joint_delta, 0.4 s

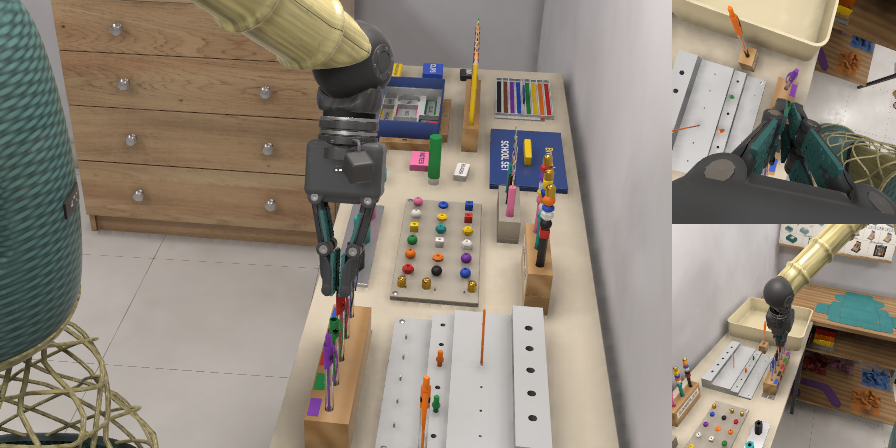R joints 157 24 24 123 -56 -72 148, 575 -262 175, -5 -42 -91, -99 12 0, 5. Torso joints 463. Camera 598 -1084 744, -3 85 -52, 100 3 0

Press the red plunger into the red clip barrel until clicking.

R492501500503492506508513
